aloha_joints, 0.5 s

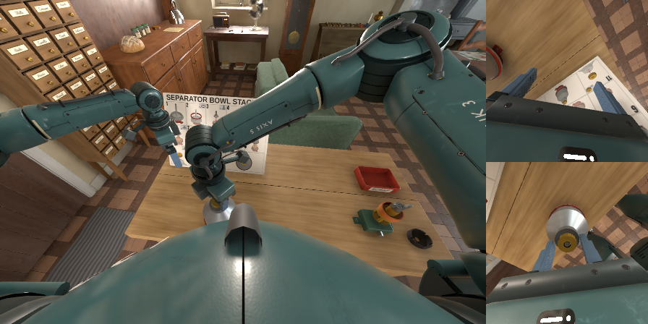R joints 104 -2 -113 104 -81 65 147, 317 72 156, 0 0 -100, -71 -71 0, 48. L joints 83 47 -91 92 85 -84 -14, 499 248 152, 0 1 -100, 86 52 0, 110. Torso joints 448. Base. Head 0 50. Camera 106 0 571, 64 0 -77, 0 -100 0
[1.446, 0.823, -1.589, 1.602, 1.478, -1.468, -0.241, 1.00, 1.817, -0.041, -1.968, 1.818, -1.415, 1.126, 2.561, 0.44, 0.448, 0.000, 0.000, 0.000, 0.001, 0.874]

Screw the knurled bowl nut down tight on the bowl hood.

[1.446, 0.823, -1.590, 1.602, 1.478, -1.469, -0.241, 1.00, 1.843, -0.015, -1.944, 1.843, -1.392, 1.145, 2.555, 0.46, 0.448, 0.000, 0.000, 0.000, 0.002, 0.874]
